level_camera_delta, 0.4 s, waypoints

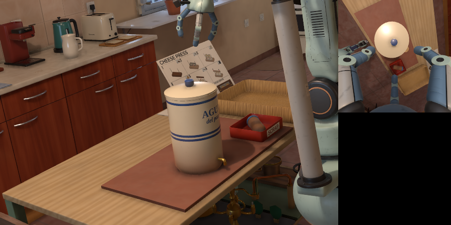R 45 337 1714, -25 96 11, 6 -10 99, 96, tips 0 -56 147, 48 28 147, -49 28 147. Base. Camera 814, -4 32 95, 99 13 0

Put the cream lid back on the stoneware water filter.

done
